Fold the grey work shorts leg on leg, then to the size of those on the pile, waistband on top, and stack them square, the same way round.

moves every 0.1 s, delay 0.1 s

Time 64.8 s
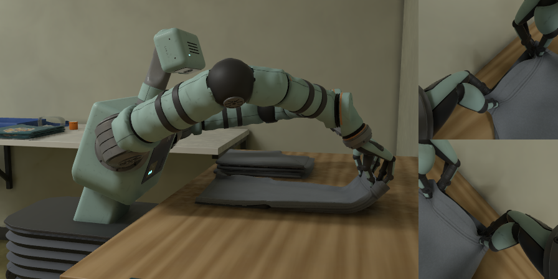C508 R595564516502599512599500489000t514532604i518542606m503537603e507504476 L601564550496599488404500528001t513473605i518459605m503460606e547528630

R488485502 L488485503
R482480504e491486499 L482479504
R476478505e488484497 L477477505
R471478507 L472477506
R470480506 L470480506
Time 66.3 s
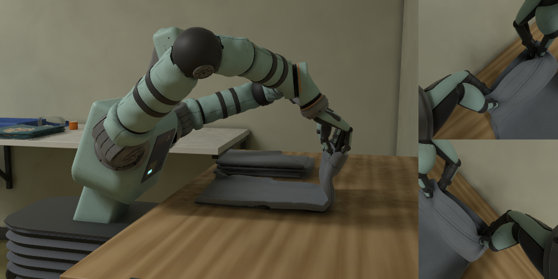C508 R572549521501599512599500489000t514532604i518543606m503537603e492491470 L578549554497599488404500528000t513473605i518459605m503460606e543515640

B487500500
B473500500
L494495502 B459500501
B449500501
B444500500
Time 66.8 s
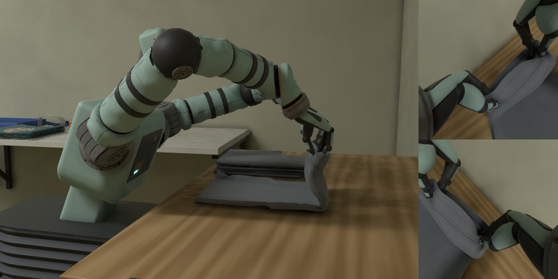C508 R555548525501599512599500489000t514532604i518543606m503537603e475491473 L561549558497599488404500528000t513473605i518459605m503460606e526515644

B445501500
B450501500
B459500500
R502500500 B471500500
B486500500
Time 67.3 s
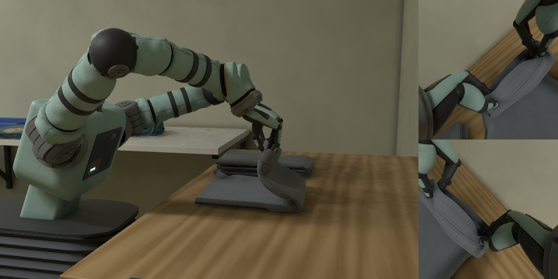C508 R532548530501599512599500489000t514532604i518543606m503537603e454491478 L538548563497599488404500528000t513473605i518459605m503460606e505516648

hold
L503501500
hold
hold
hold
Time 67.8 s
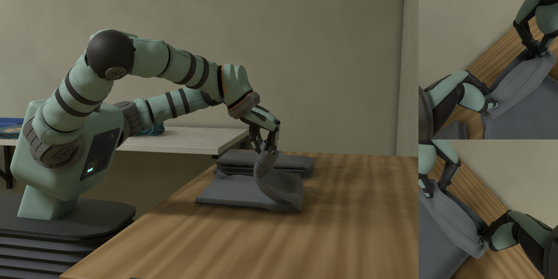C508 R531549530501599512599501489000t514532604i518543606m503537603e451491478 L537549563496599488404500528000t513473605i518459605m503460606e502516648

hold
hold
hold
hold
hold
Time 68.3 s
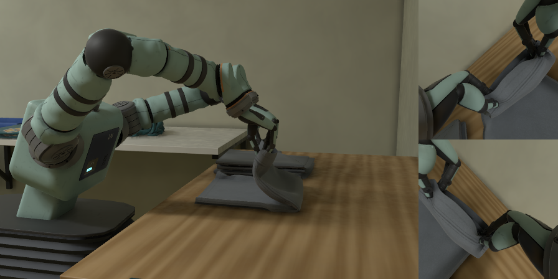C508 R531549530501599512599500489000t514533604i518543606m503537603e451491478 L537549563496599488404500528000t513473605i518459605m503460606e502516648

hold
hold
hold
B496500500
B485500500
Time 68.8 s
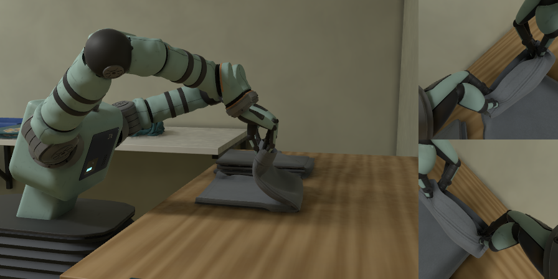C508 R531549530501599512599500489000t514533604i518543606m503537603e450491478 L537549563496599488404500528000t513473605i518459605m503460606e502516648

B473500500
B469500500
B476500500
R501501500 B489500500
hold
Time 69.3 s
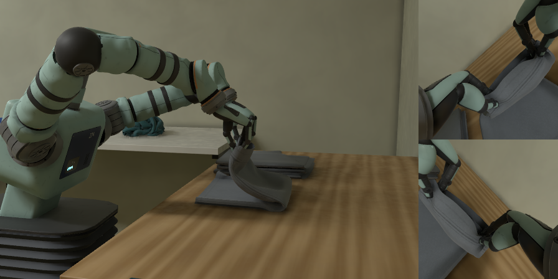C508 R516547533502599512599499489000t514533604i518543606m503537603e438491481 L522547566498599488404501528000t513473605i518459605m503460606e490515651

L508505499
hold
hold
hold
hold
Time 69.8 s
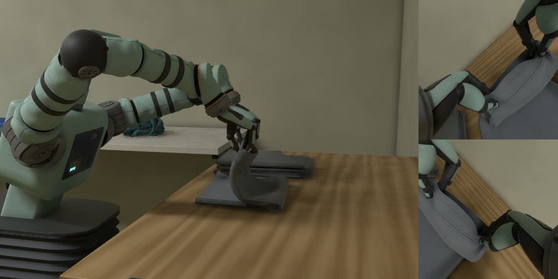C508 R518548532501599512599500489000t514533604i518543606m503537603e438491481 L524548565497599488404500528000t513473605i518459605m503460606e490515651

hold
hold
hold
hold
R495502501500500498500 L495501501500500498500
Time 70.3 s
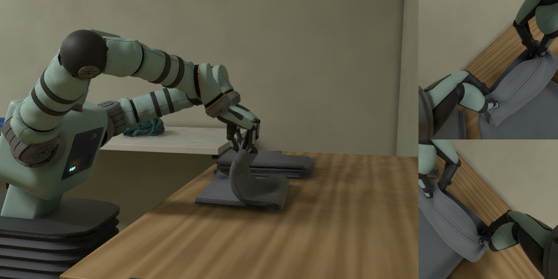C508 R518549532501599512599500489000t514533604i518543606m503537603e438491481 L525549565496599488404500528000t513473605i518459605m503460606e490516651

R493507501500500497500 L494507502499500497500
R491511502499500496500 L492511502499500496500
R488514503499500494500 L489514502498500495500
R486516503499500493500 L487517503498501494500
R484518503499500492500 L485519504498501493500
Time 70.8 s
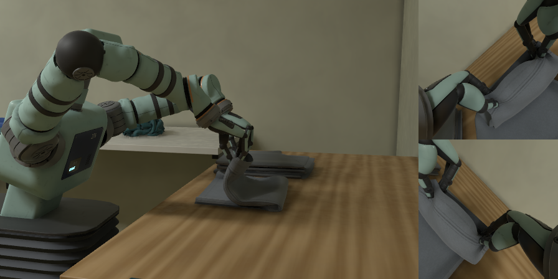C508 R514555533509599511599492489000t514533604i518543606m503537603e437492479 L521555566504599486404508528000t513473605i518459605m503460606e490518653

R483518503499500492500 L484519504498500492500
R483518503499500492500 L484519504498500492500
R483518503499500492500 L483519504498500492500
R483517503499500492500 L483519503498500493500
R484515504499500493500 L484517503498500494500
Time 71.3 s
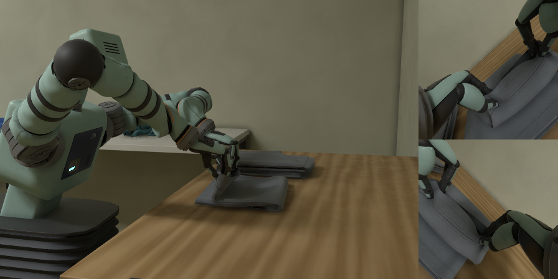C508 R506565535525596509597476489000t514533604i518543606m503537603e437496475 L513566568519596482407524528000t513473605i518459605m503460606e490524657

R485513503500500495500e507507501 L485514503499500495500
R487509503500500497500e506506502 L488511503499500497500
R490506502e505505502 L492507502499500498500
R495503501500500499500 L496504501
hold
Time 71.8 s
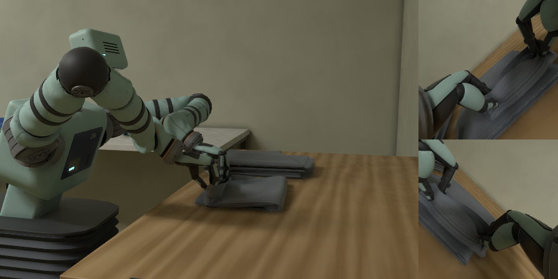C508 R500571536532594509595469489000t514533604i518543606m503537603e440500475 L507573569526594479409531527000t513472605i518460605m503460606e491529657

hold
hold
R498499501500500501500t503530483i496476486m501494496 L497499501t504464481i497521488m502512492
R496499501t501514493i498492495m500506500 L496499501501500501500t502480492i499506496m500498497
R495499501500500502500t499493500i499512500m500518502 L494499501501500502500t500502498i500486501m500486499
R494499501500500503500t499485501i500517500m500521502 L493499502501500503500t500510500i500482501m500483500
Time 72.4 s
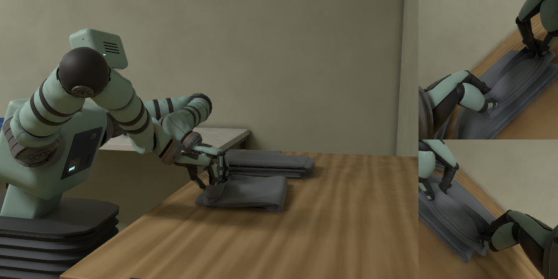C508 R499572536530595509595471489000t514533603i517546606m503544604e439499474 L506573569524595480408529527004t513470604i519454606m502454606e491529657

R493498502500500504500t499482501i500517499m501520501 L492499502501500504500t499514500i499482499m501484499
R492498502500500504500t499488501i500510499m500510500 L491498502501500504500t500510500i499486498
R492499502501500505500t500496501i500503500m500503501 L491498502502500505500t500504500i499496499m501496500
R492499502501500507500 L492498501502500507500i500501500
R492498502501500508500t500501500m500499500 L492498501502500508500t500497500i500499500
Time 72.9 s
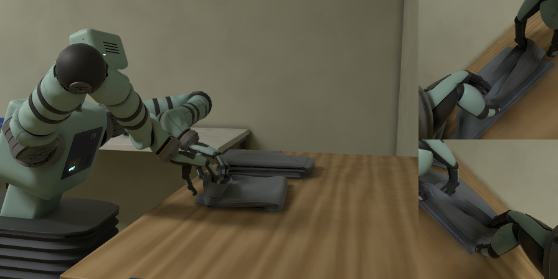C508 R495572537522597510597479489032t513517605i518562605m503562605e438498475 L502573570516597482406521528033t513483604i517437605m504438605e491527657

R492498502501500508500i500499500 L492498502502500507500t500492499i500501500m500502499
R491498502501500508500 L491498502502500507500t501487498i500504500m500503499
R490497502500500507500 L490497502502500507500t501486497i500507499m500504499
R490496502500500506500 L489496502502500506500t501491498
R489496503501500506500 L489496502502500506500t500498500i500502500
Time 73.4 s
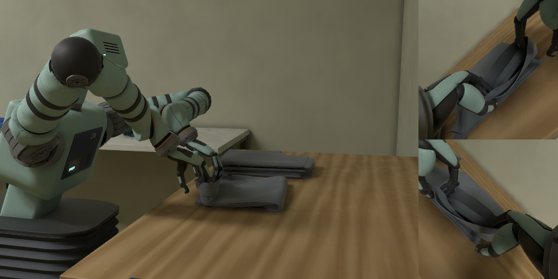C508 R490571538508599511599493489030t513518604i518561605m504561605e436495475 L497573571503599486404507528015t514470602i517442604m504441605e490524657

R491495502501500505500 L491495501502500505500t500503501i500499501
R494492501500500504500 L494492501501500503500t499504502i500498501
R495488501 L495488501
R496485501 L496484501t499511502i500497501m500497501
R496482501e494500495 L497481501
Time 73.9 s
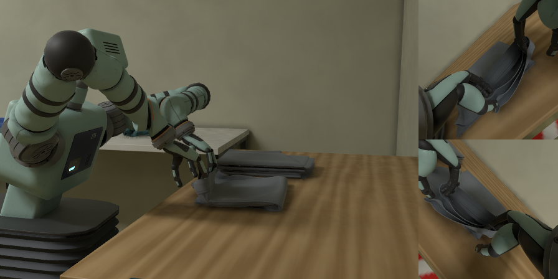C508 R487568539501599512599500489030t513518604i518561605m504561605e433492475 L493569572497599488404501529018t513472604i517442605m504442604e489520656

R497481501m500499500 L497481501
R498484500 L498484500t500504500
R499487500 L499487500
R499492501 L499492500
hold
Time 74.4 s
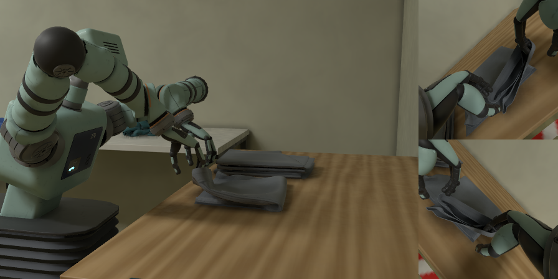C508 R486560539501599512599500489030t513518604i518561605m504561605e429491474 L493561572497599488404501528030t512482605i517439606m504440605e488515657

hold
hold
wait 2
R499499501500500498500t500494500i500506500m500505500 L499499501t500494500i500507500m500505500
R499499501500500497500t500489500i500511500m500513500 L500499502
R499500502500500496500t500486500i500514500m500518499 L501498502t500494500i500507500m500505500
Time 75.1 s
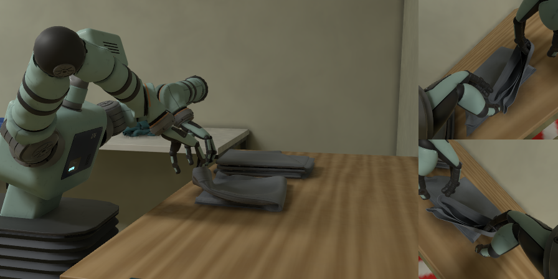C508 R486560539503599512599498489036t513515604i518564605m504564606e429490474 L493561572497599488404500529025t512479605i517443606m504442605e488514657

R500500503499500495500m500513499 L503497503t501497499i500504499m500501499
R501500505499500493500m500504500 L505497504t501487496i500510496m500505498
R502500506499500492500i500501500m500499500 L507497505t500499500i500502499m500501500
R502499507499500493500m500497500 L509496506t501491498i500505499m500503500
R503498507499500494500 L510495506t502485494i499509497m500505498
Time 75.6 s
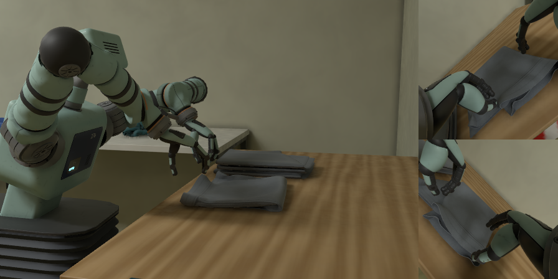C508 R487560541515598510598486489060t513503604i518576605m503577605e431490475 L496560574497599488404500529009t513471603i518452604m504447605e487515660

R503495508500500495500 L511494506500500500500t500504501i500496501m500500501
R504492507500500496500 L512493505
R503491506 L511493504i501493502
R502492505500500499500 L508494504
R501495503500500499500 L504496502
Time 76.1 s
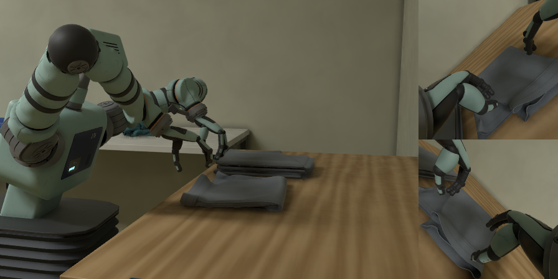C508 R490558545521597510597480489060t513503604i518575606m503575605e434489479 L503558577496599488404500529013t513473604i518448605m504447606e486516663

hold
hold
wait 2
R502497498 L498503498500500499500
R506495495500500501500 L497508495500500497500
R510494493501500503500 L496513492501499495500
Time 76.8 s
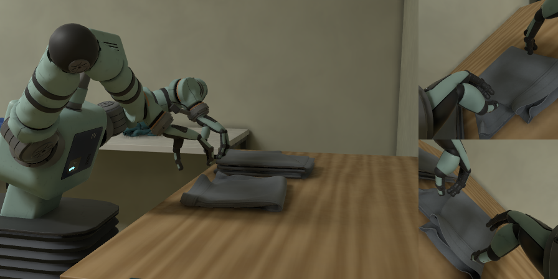C508 R491557545522597510597479489060t513503604i518575606m503575605e434489479 L503558577497599488404501528014t513474604i518448605m504447606e486516663

R513493491501500504500 L495517491501499494500
R516494490500500504500 L495518492501499494500
R519496490500500504500 L495518495502499494500
R520497491500500504500 L495518498501499496500
R521498491500500503500e506503502 L494517500501500497500
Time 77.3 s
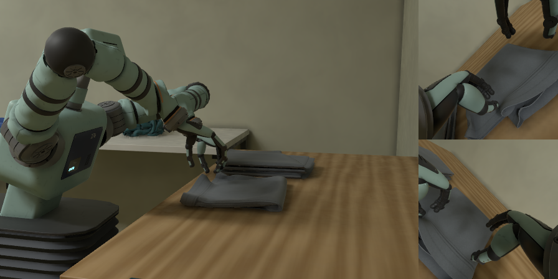C508 R499555540514598511598487489060t513503604i518575606m503575605e433491476 L502568573508599491404510527014t513474604i518448605m504447606e489520657

R522498492501500503500 L493514501501500498500
R522498493501500503500 L492511501501500498500
R522499493500500503500 L494507501
R522499493500500503500 L497503501501500499500
R522500494500501503500 L498501501
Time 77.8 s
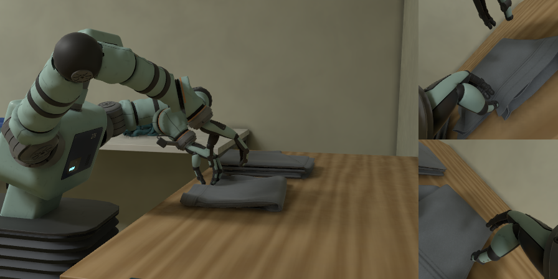C508 R511555535507599512599494489060t513503604i518575606m503575605e437493478 L499575573512599492405514527014t513474604i518447605m504447606e491524654

R521502494500501503500 L499498501t499500501
R518502495500500502500 L500492503500499502500
R516501496500499502500 L502485506501498503500
R514501497499499502500 L504479510501498503500t499501500
R512500498499499502500 L505476514501498503500
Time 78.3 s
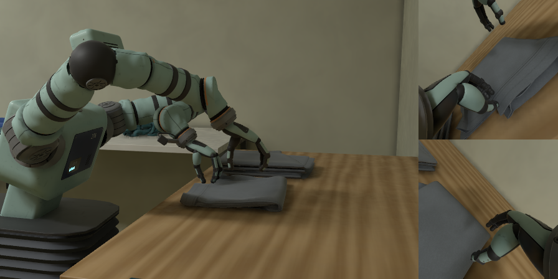C508 R523556532501599512599501489060t513503604i518575606m503575605e443497481 L499573574510599494404511526014t513474605i518447605m504447606e490521655

R510500498499499502500 L507483519501498504500t500500499
R510501498499499502500 L509492523502498504500
R510501498 L512501530503498503500
R508501498499499501500 L514505535503498503500
R507500498499499502500 L512507532502498503500
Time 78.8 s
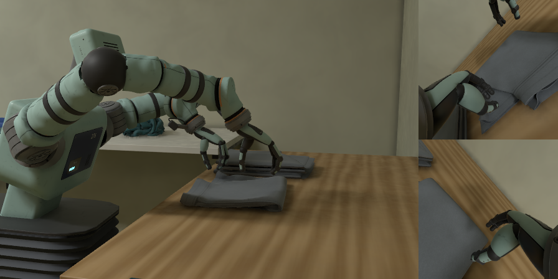C508 R529558530496599510599505491060t513503604i518575606m503575605e448499484 L504567586504600497403504523014t512474604i518447605m504447606e485518667

R507500498499499502500 L508507525502498502500
R507501498 L505509516
R506501498500499501500 L503510510
R505501499500499502500 L501510507
R504500499499499501500 L500510504
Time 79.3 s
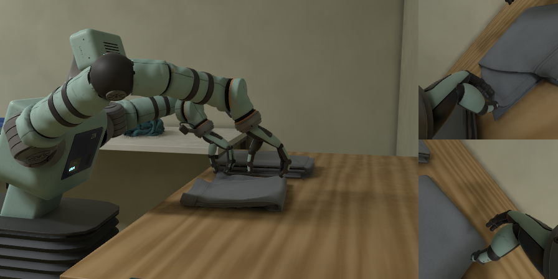C508 R534559529492599509599508493060t513503604i518575606m503575605e451502486 L509572598500600500402501520014t512474604i518447605m504447606e480522678

R503500499499499501500 L499509502
R502499499 L499505501
L499502500
R499499500
hold
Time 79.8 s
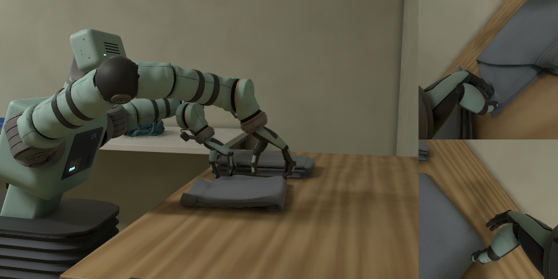C508 R536559529490599508599510494060t513503604i518575606m503575605e453503487 L510577600501600500402501520014t512474604i518447605m504447606e480525679

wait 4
L498498499
R498498499
hold
hold
L499499500
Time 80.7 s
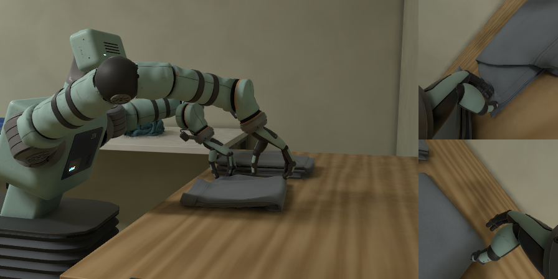C508 R536560529490599508599510494060t513503604i518575606m503575605e453504487 L509577599501600500402501520014t512474604i518447605m504447606e480525679

R499499500t500505500i500496500m500495500 L499495500t500506501i499494500m500494500
L499487499t500512501i499486500m500489500
R500500500t500505500i500496500m500495500 L500480498t500515501i500484500m500486500
R501500500t500501500i500500499m500500501 L502475497t500511500i500490500
R501501501t500509500i500494500m500497500e504502505 L506475494500500501500
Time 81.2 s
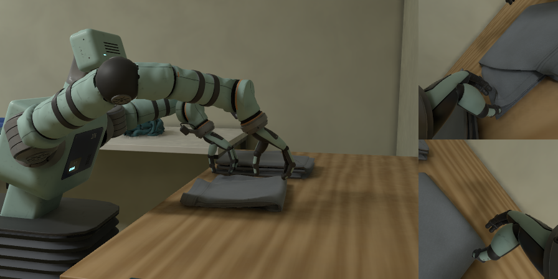C508 R536560529490599508599510494051t513508604i518571605m504570605e453504487 L510571599501600500402501520039t512486605i517433606m504435606e480522679

R501502501t500502500i500498500m500498500e504501506 L512478490500500503500
R501502500500500501500t500509499i500493500m500496499e505503505 L520482486499500503500
R501501499t500498500i500501500m500499500e505504504 L528485482499500503500
R501502500i500501500e505506503 L533488480499500502500
R501504500m500501500 L535492479499500502500
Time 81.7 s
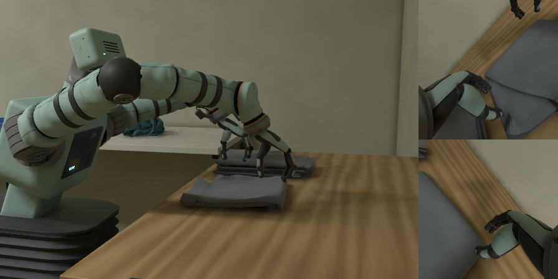C508 R537562529489599508599511494042t513513604i518567605m504568605e454504489 L521561591495600499402495520046t512490605i517431606m504432606e483518672

R502503500500500501500m500501500 L536495481499500502500
R502502500 L536498482498500502500
R500504501 L536502484498500502500
R501504501 L535506486499500502500
R501506501 L529510488499499501500
